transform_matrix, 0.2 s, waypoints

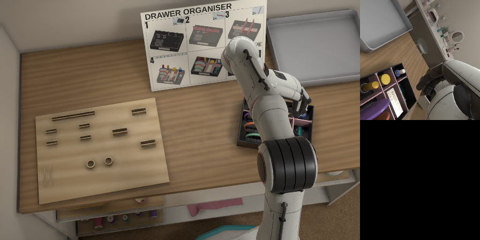R 464 -254 167, -40 8 -91, -20 -98 0, 90, tips 21 11 177, 33 122 178, 9 122 178, -14 57 94, -30 56 85. Base. Camera 55 246 1391, 38 -15 -91, -39 -92 -1
matrix: 0.892 -0.201 -0.405 0.464 -0.182 -0.980 0.084 -0.254 -0.413 -0.001 -0.911 0.167; gripper: 0.090; thumb: 0.021 0.011 0.177; index: 0.033 0.122 0.178; middle: 0.009 0.122 0.178; ring: -0.014 0.057 0.094; little: -0.030 0.056 0.085
base: 0.000 0.000 0.000

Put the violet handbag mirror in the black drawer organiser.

matrix: 0.897 0.042 -0.441 0.456 0.035 -0.999 -0.025 -0.257 -0.442 0.007 -0.897 0.170; thumb: 0.021 0.012 0.177; index: 0.033 0.123 0.178; middle: 0.009 0.123 0.178; ring: -0.014 0.058 0.094; little: -0.030 0.056 0.084
base: 0.001 -0.001 0.000
